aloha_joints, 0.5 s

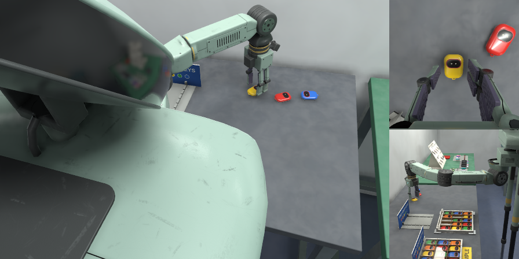R joints -29 95 90 73 85 91 -6, 839 -89 37, 0 -1 -100, -62 -78 0, 52. Torso joints 618. Base. Camera 28 -193 736, 60 27 -75, 31 -95 -9
[-0.499, 1.665, 1.572, 1.279, 1.478, 1.591, -0.107, 0.44, 0.618, 0.000, 0.000, 0.000]

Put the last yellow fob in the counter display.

[-0.495, 1.657, 1.583, 1.277, 1.488, 1.585, -0.117, 0.44, 0.618, 0.000, 0.000, 0.000]
